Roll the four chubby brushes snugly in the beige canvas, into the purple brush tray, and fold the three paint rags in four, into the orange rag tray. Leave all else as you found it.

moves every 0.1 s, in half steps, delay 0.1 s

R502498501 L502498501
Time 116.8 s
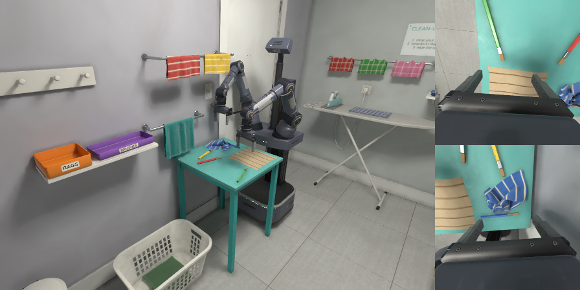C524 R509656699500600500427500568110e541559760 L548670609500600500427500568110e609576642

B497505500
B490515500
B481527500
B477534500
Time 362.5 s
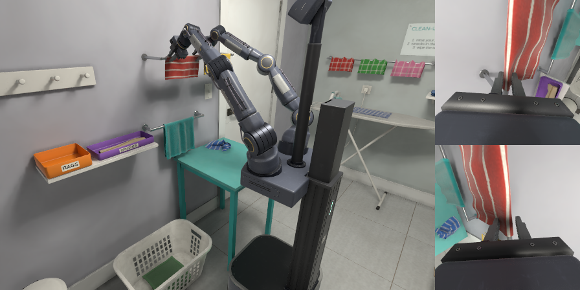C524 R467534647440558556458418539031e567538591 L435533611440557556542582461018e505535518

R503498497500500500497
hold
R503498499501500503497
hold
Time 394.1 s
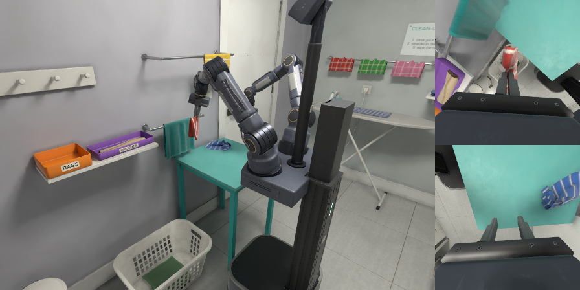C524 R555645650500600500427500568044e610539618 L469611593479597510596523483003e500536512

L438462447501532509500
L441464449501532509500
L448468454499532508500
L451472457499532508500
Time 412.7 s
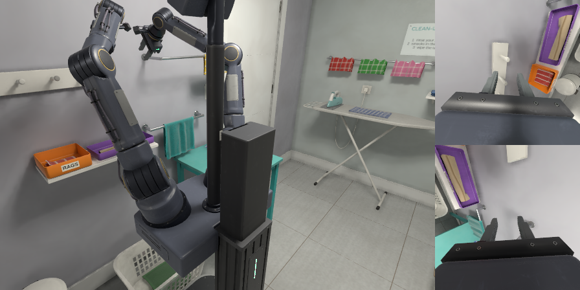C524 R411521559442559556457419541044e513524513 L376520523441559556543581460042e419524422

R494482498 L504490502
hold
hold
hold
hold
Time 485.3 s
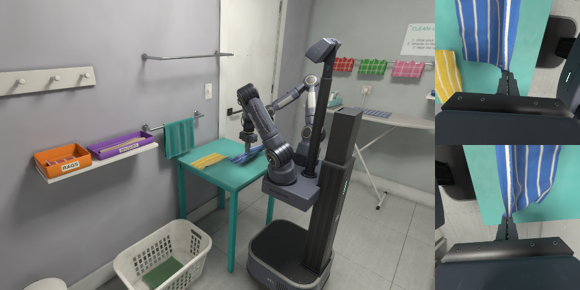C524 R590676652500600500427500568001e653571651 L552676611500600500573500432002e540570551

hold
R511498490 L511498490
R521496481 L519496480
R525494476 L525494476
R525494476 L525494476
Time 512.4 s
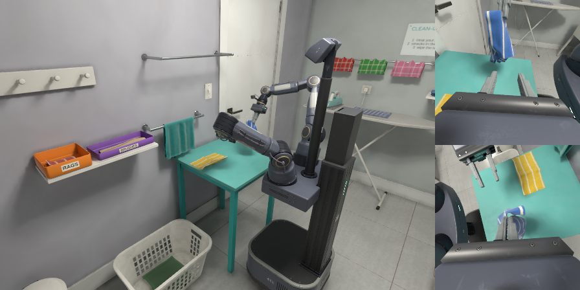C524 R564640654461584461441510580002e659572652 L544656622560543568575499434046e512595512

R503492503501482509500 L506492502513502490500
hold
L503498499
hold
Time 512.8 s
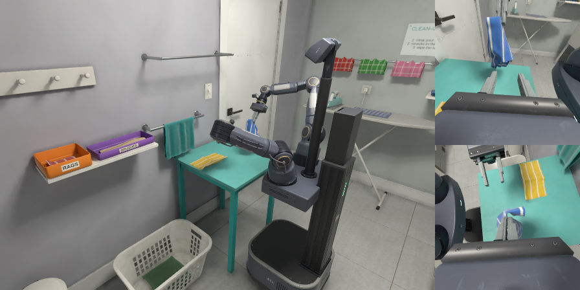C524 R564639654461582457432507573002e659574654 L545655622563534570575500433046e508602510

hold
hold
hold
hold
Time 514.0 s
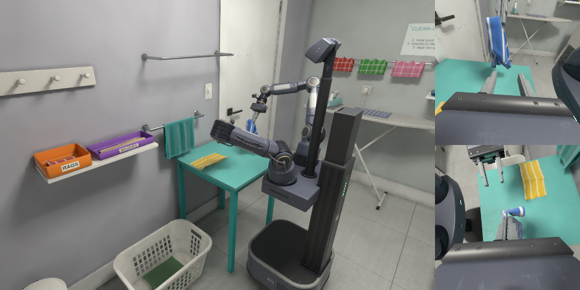C524 R564639654461582457433507574002e659574654 L545655622563534570575500433046e508602510

hold
hold
hold
hold
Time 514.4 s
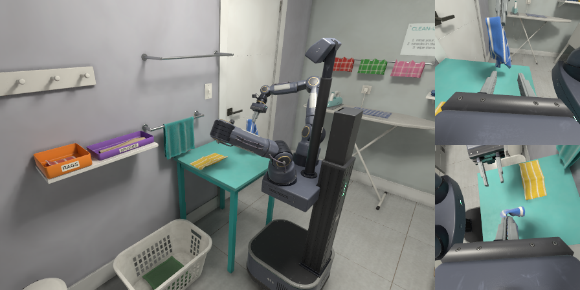C524 R564639654461582457433507574002e659574654 L545655622563534570575500433046e508602510

hold
hold
hold
hold
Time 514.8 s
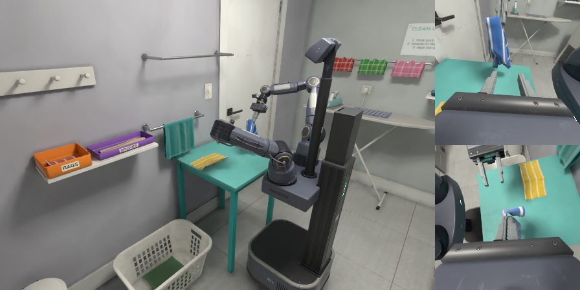C524 R564639654461582457433507574002e659574654 L545655622563534570575500433046e508602510

hold
hold
hold
hold
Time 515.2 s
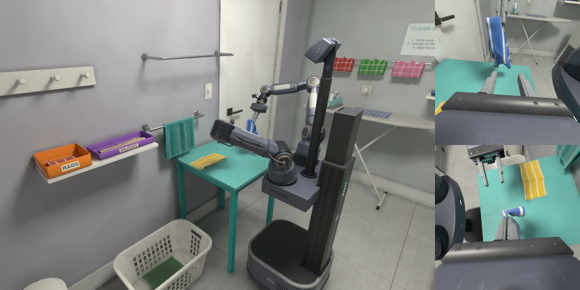C524 R564639654461582457433507574002e659574654 L545655622563534570575500433046e508602510

hold
hold
hold
hold
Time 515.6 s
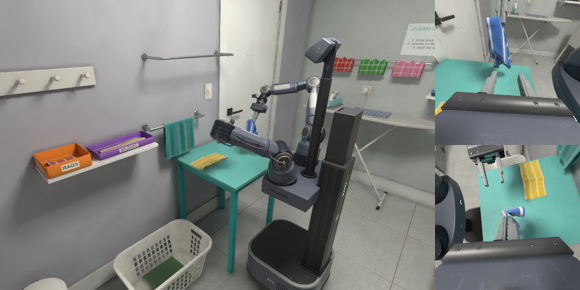C524 R564639654461582457433507574002e659574654 L545655622563534570575500433046e508602510

hold
hold
hold
hold
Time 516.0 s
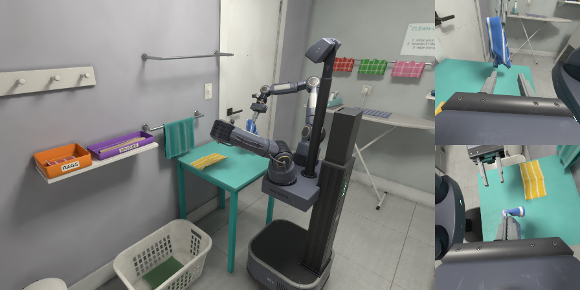C524 R564639654461582457433507574002e659574654 L545655622563534570575500433046e508602510

hold
hold
hold
hold
hold
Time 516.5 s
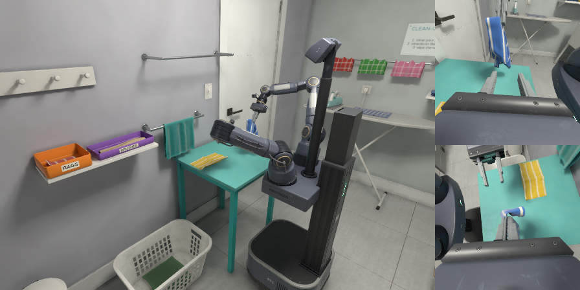C524 R564639654461582457433507574002e659574654 L545655622563534570575500433046e508602510

hold
hold
hold
hold
R495500502501512498500 L498502499496500505500
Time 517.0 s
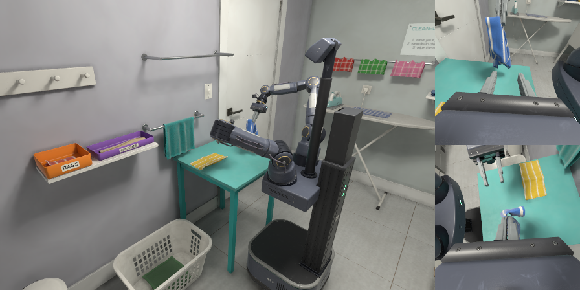C524 R564639654461582457433507574002e659574654 L545655622563534570575500433046e508602510

R488504508502526496500 L494504498490500509500
R486504512503532497500 L492504499488500512500
R484506513503532499500 L492504499488500512497
R480506515501534498500 L489504500487500510500
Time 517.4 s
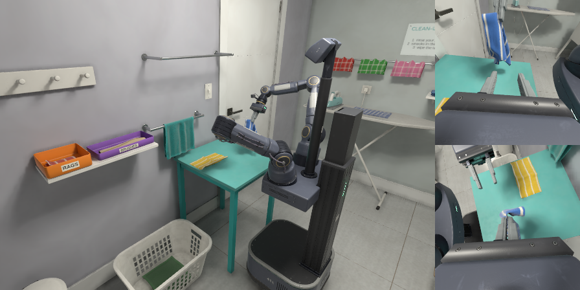C524 R562639656457583464445507583002e659573652 L544656622561542568575500433046e510597512

R478508515501534498500 L487504499487500510497
R478508517502532496500 L487504499489500510500
R477508518503532497500 L487504499488500512500
R477508518503532499500 L485504500486500512500
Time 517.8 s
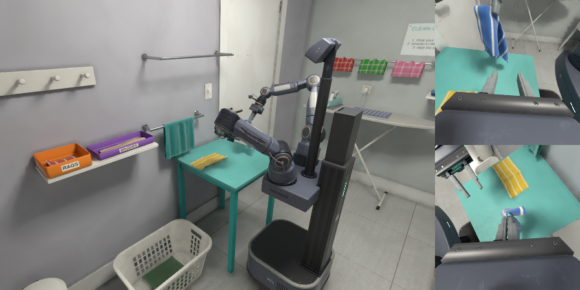C524 R556642660451584477469508595002e656571650 L541657622557553563574500433043e515589516

R477508518503534499500 L483502499486500512500
R476510520502534496500 L486504498489500510500
R473510521502534496500 L483504499489500510500
R473510521501532498500 L483506499487500510500
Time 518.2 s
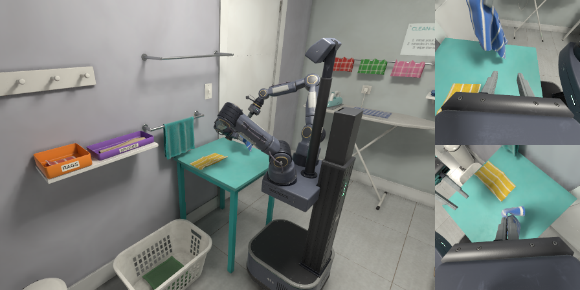C524 R552644664449585489491507599002e653570649 L538658622552562558575500433043e517586519

R475510522503532499500 L483504499488500512500
R476508520503532497500 L486504498488500512500
R476508520503534497500 L484504497488500512500
R476510520502534496500 L483504499487500510500
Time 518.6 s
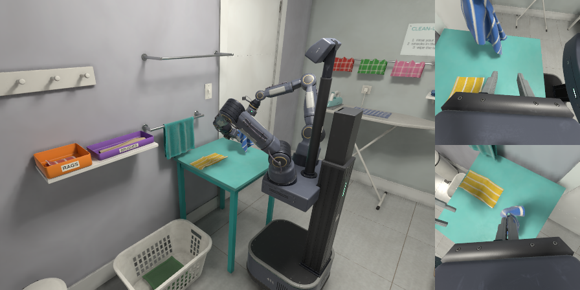C524 R546646669449586503514505599002e647569648 L534659622547571552574500433043e520582523

R476510520501534498500 L483502499487500510500
R479508519501532498500 L486502498489500510500
R481508518503532497500 L486502498488500512497
R482506516503534497500 L486504498488500512500
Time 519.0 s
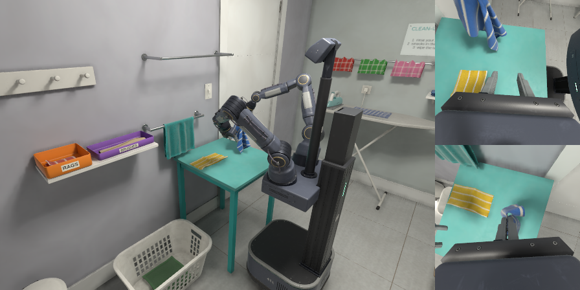C524 R540648673453587515538504592002e639569646 L530660622541579546574500433043e522580527

R482506516501534498500 L486504498486500512500
R485506515501534498500 L488502497487500510500
R489506515502534496500 L490502498489500510500
R491504511503532497500 L491502496488500512500
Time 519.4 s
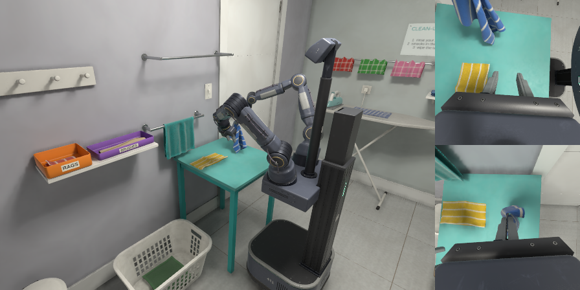C524 R536650677462588528562502578002e628569642 L526661622534587537574499433040e525577532

R494506508503530499500 L493502497488500512500
R501514503501520498500 L495502502490500509500
R507520494499508497500 L497504507492500508500
R512524492 L497508512493500506500
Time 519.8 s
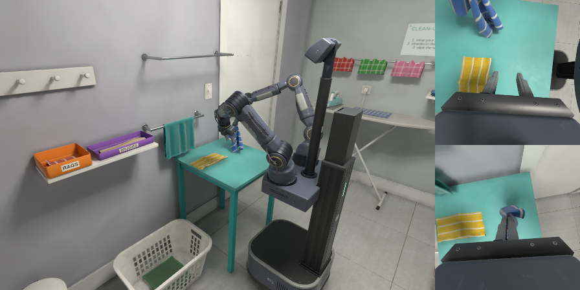C524 R535653679469588535575500566002e622569639 L525662622527591530574500433040e526576536

R513526490496500498500 L498508514493500506497
R521528483496500498500 L498508514493500506500
R531530474495500496500 L497508516493500506500
R535528469495500496500 L497510516493500506500
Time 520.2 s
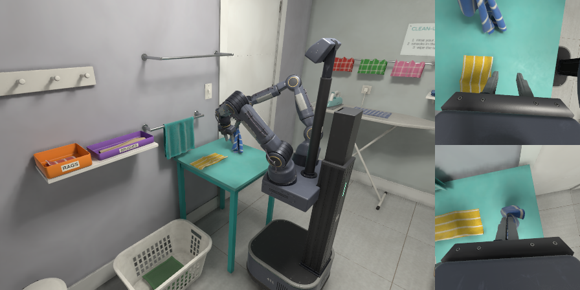C524 R537658677470589534575500566002e622569639 L524664625524594526574500433040e526577540

R535530469493500495500e511498505 L496512520494500508500
R535530469495500496500 L496512520494500508500
R535530469495500496500 L495512522493500506500
R535528469495500496500 L496512520493500506500
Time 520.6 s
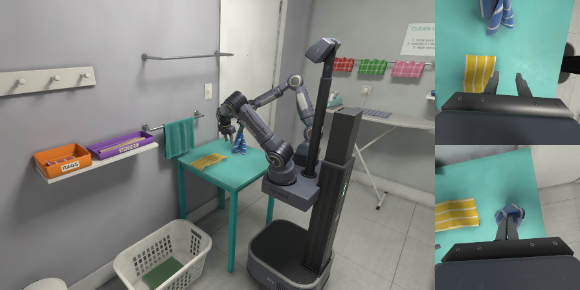C524 R545665670473591530575500566002e625568639 L523667629519596521574500433037e526579546

R534530471493500495500 L495512522493500506497
R535530469495500496500 L496512524495500507497
R535530469495500496500 L494514524493500506500
R536528467494500493500 L495512522493500506500
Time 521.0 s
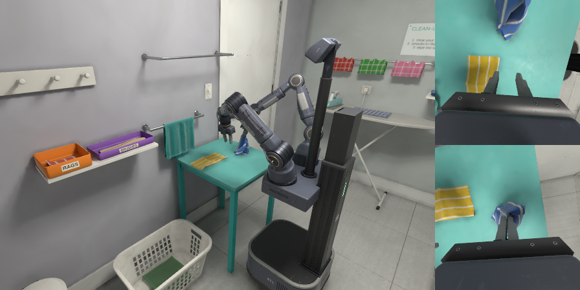C524 R553672663476593527575500566002e626567638 L521670635514598516574500433037e526582556

R538526466492500492500 L495512522495500507500
R539526465492500494500 L495512522494498508500
R538524466493500495500 L496512520493498506500
R540526467494500493500 L496512520493500506500
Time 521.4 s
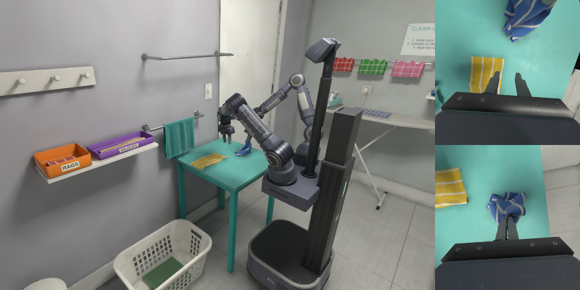C524 R560678656481596522575500566002e627567637 L520673640510599511575500434034e527585563

R539526465492500492500 L494510519493500506500
R539526465492500492500 L497510518495500507497
R538526466493500495500 L497508516495500507500
R541526465493500495500 L496508514493500506500
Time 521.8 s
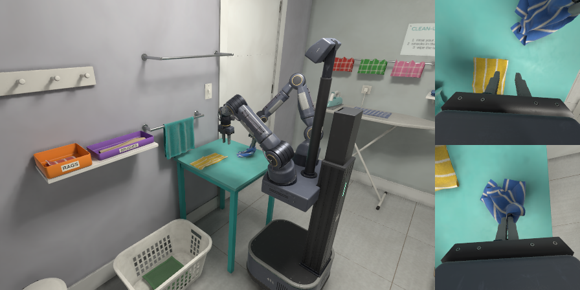C524 R567683650485597517575500566002e627566637 L519675644506600507575500434034e528588568

R541526465492500492500 L496508514493500506500
R539526465492500492500 L497506512492500508500
R536524467493500495500 L496504509495500507500
R522514479 L498502504497500503500
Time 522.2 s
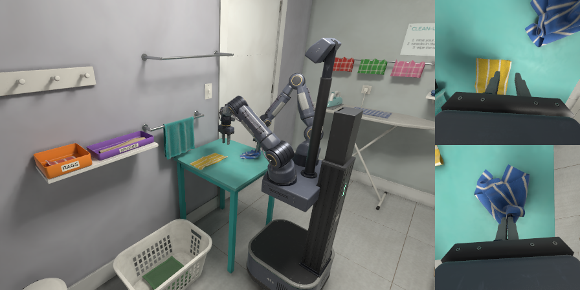C524 R577690642490599512575500566002e626567636 L518677647501600501575500434031e531591575

hold
hold
R503498499
hold
hold
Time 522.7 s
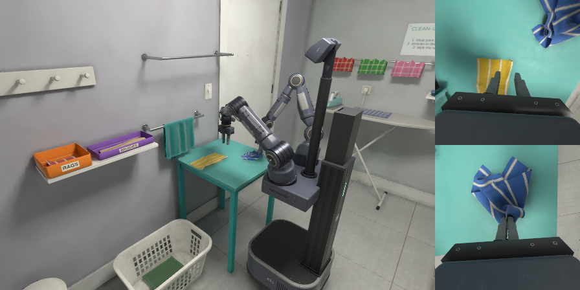C524 R578691640490599511575500566002e625567636 L518678647500600500575500434031e531591575

hold
R503504497500500500510
R505508493
R508510492
R508510492500500500519
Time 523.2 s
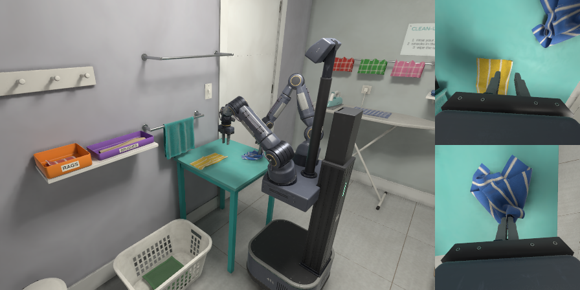C524 R579692640490599511575500566003e624567636 L518678647500600500575500434031e531591575

R505506493
R503502497500500500509
hold
hold
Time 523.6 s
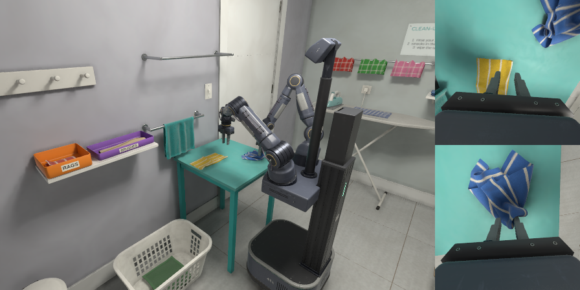C524 R580694639490599510575500566030e623567635 L518678647500600500575500434031e531591575

hold
R501496498500498500500
R499480502499488497500
R498464504497480497500
R499458506497474497500
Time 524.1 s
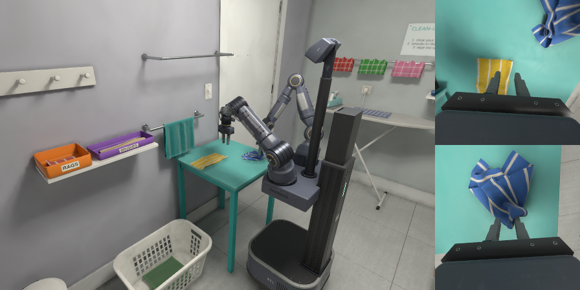C524 R580692639491599510573500569030e625567636 L518678647500600500575500434031e531591575

R499458506497474497500
R498456506497474497500
R498458506497472497500
R496472509499468497500
